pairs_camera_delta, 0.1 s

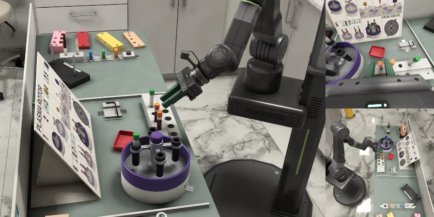R 8 -24 1431, -78 58 25, -15 -55 82, 26. Base. Camera 932, 4 -83 -56

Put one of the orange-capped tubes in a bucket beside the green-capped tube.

position x=-6 y=+10 z=+7 rotation rx=+0.5 ry=-0.1 rz=+0.2 | base forward=+0 left=+0 turn_left=+0.0
